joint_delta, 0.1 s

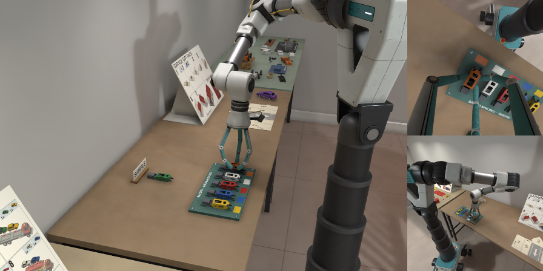R joints 45 80 -90 121 -122 53 166, 253 -304 38, 3 9 -100, 44 89 9, 25, tips 0 -25 199, 13 9 199, -13 10 198. Torso joints 496. Base. Camera 641 972 746, -19 -89 -41, -98 19 3

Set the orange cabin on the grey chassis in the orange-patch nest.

R540443475499469604562485t500518495i500489498m500488498 B500500500
